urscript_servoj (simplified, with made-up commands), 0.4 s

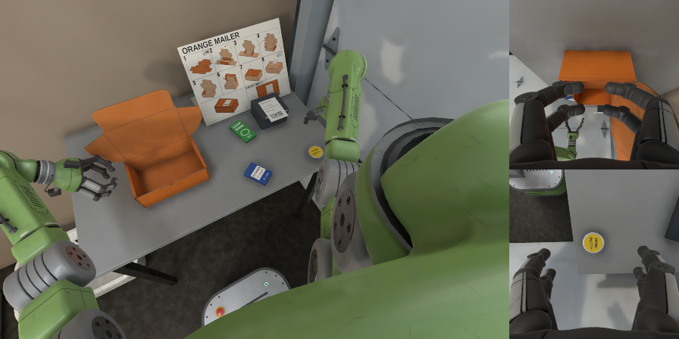R joints 39 -9 84 31 50 -135 12, 432 -478 928, 0 0 -100, 100 -1 0, 126, tips 18 -73 146, 18 73 147, -18 72 147, -18 -72 147. L joints 17 22 38 40 94 -140 -133, 592 192 923, 0 -64 -77, 100 -1 0, 26, tips 18 21 131, 18 -21 130, -18 -21 130, -18 21 130. Torso joints 720. Base. Camera 93 -32 1550, 45 -24 -86, -47 -88 0
right: servoj([0.6765, -0.1608, 1.4644, 0.5488, 0.8768, -2.3509, 0.2071])
right: rq_move(0)
right: set_thumb([0.018, -0.073, 0.146])
right: set_index([0.018, 0.073, 0.147])
right: set_middle([-0.018, 0.072, 0.147])
right: set_ring([-0.018, -0.072, 0.147])
left: servoj([0.2964, 0.3858, 0.6605, 0.7044, 1.6483, -2.4432, -2.3185])
left: rq_move(202)
left: set_thumb([0.018, 0.021, 0.131])
left: set_index([0.018, -0.021, 0.130])
left: set_middle([-0.018, -0.021, 0.130])
left: set_ring([-0.018, 0.021, 0.130])
set_torso([0.720])
set_base([0.000, 0.000, 0.0000])

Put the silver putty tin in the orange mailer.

right: servoj([0.6811, -0.1566, 1.2403, 0.6232, 0.7244, -2.1112, 0.0416])
right: rq_move(62)
right: set_thumb([0.018, -0.056, 0.147])
right: set_index([0.018, 0.053, 0.147])
right: set_middle([-0.018, 0.053, 0.147])
right: set_ring([-0.018, -0.053, 0.147])
left: servoj([0.2966, 0.3867, 0.6603, 0.7032, 1.6488, -2.4440, -2.3184])
left: rq_move(201)
left: set_thumb([0.019, 0.021, 0.130])
left: set_index([0.018, -0.022, 0.130])
set_base([0.000, 0.000, -0.0001])
